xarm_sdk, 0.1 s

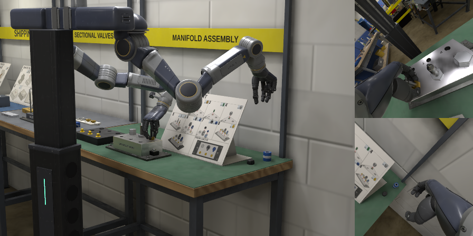R 403 -589 290, 0 0 -100, 99 -10 0, 49, tips 15 15 124, 24 79 125, 6 79 125, -10 40 66, -21 39 60. L 399 -69 84, 0 0 -100, 98 -20 0, 19, tips 16 -30 124, 24 -64 125, 6 -65 125, -10 -43 56, -22 -42 51. Base. Camera -1381 -1355 571, 83 53 -18, 54 -84 0
right.set_servo_cartesian([402.9, -588.8, 290.3, -179.8, 0.0, 84.2])
right.set_gripper_position(438)
right.move_thumb(15.0, 14.7, 124.3)
right.move_index(23.7, 78.8, 125.2)
right.move_middle(6.2, 79.4, 125.1)
right.move_ring(-10.0, 40.2, 66.4)
right.move_little(-21.1, 39.2, 59.5)
left.set_servo_cartesian([399.2, -69.1, 84.0, 179.9, 0.0, 78.7])
left.set_gripper_position(169)
left.move_thumb(15.6, -30.0, 124.0)
left.move_index(23.6, -63.5, 124.9)
left.move_middle(5.6, -64.8, 125.1)
left.move_ring(-10.1, -43.4, 55.8)
left.move_little(-21.8, -42.1, 51.2)
base.move(0.0, 0.0, 0.0)

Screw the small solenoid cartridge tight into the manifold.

right.set_servo_cartesian([403.1, -588.6, 290.4, -179.8, 0.0, 84.2])
right.move_thumb(15.1, 14.9, 124.3)
right.move_index(23.8, 78.4, 125.4)
right.move_middle(6.5, 79.6, 125.0)
right.move_ring(-10.1, 40.3, 66.0)
right.move_little(-21.3, 39.2, 58.9)
left.set_servo_cartesian([399.2, -70.3, 84.3, 180.0, -0.1, 68.1])
left.set_gripper_position(39)
left.move_thumb(14.1, -33.6, 123.0)
left.move_index(23.6, -61.5, 124.4)
left.move_middle(5.7, -62.4, 124.6)
left.move_ring(-10.3, -43.7, 55.5)
left.move_little(-21.1, -41.2, 51.8)
base.move(0.0, 0.1, 0.0)
